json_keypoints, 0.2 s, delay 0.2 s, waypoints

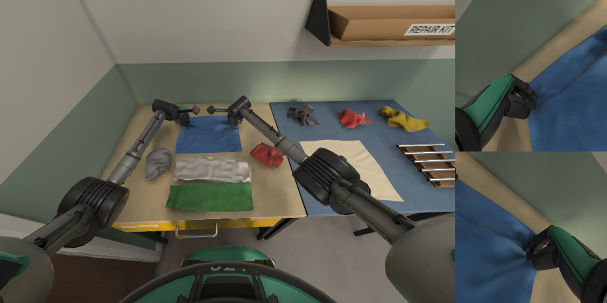R 684 -20 794, 7 1 -100, 100 4 7, 0, tips 15 46 121, 23 54 125, 5 53 124, -12 49 122, -28 52 109. L 682 203 794, 8 0 -100, -100 -2 -8, 0, tips 17 -45 121, 23 -57 125, 5 -52 123, -13 -50 122, -28 -53 110. Base. Head 0 46. Camera 126 0 1303, 61 0 -79, 0 -100 0
{"right": {"points": [676.5, -21.1, 913.7, 674.3, -20.0, 793.3, 694.3, -19.2, 794.6], "thumb": [15.2, 45.9, 121.3], "index": [22.9, 54.2, 125.1], "middle": [4.6, 53.1, 124.5], "ring": [-12.2, 49.2, 121.6], "little": [-28.0, 51.5, 109.0]}, "left": {"points": [672.4, 203.4, 913.6, 671.6, 203.1, 793.1, 691.6, 203.6, 794.7], "thumb": [17.4, -45.5, 121.4], "index": [23.5, -56.6, 125.2], "middle": [4.5, -51.9, 123.1], "ring": [-12.5, -50.0, 121.9], "little": [-27.6, -52.9, 109.6]}, "base": [0.0, 0.0, 0.000], "head": [0.000, 0.803]}

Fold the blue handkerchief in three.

{"right": {"points": [663.2, -20.8, 923.8, 659.3, -20.0, 803.4, 679.3, -19.2, 804.5], "thumb": [18.6, 66.2, 110.9], "index": [20.2, 38.7, 118.0], "middle": [4.1, 46.7, 120.9], "ring": [-12.2, 49.1, 121.6], "little": [-27.0, 50.6, 109.0]}, "left": {"points": [659.9, 202.8, 923.7, 656.6, 203.1, 803.4, 676.6, 203.6, 804.5], "thumb": [18.5, -66.1, 110.6], "index": [19.9, -40.6, 118.1], "middle": [4.9, -48.6, 121.4], "ring": [-12.5, -50.9, 121.9], "little": [-27.6, -52.8, 109.6]}, "base": [0.0, 0.1, 0.000]}
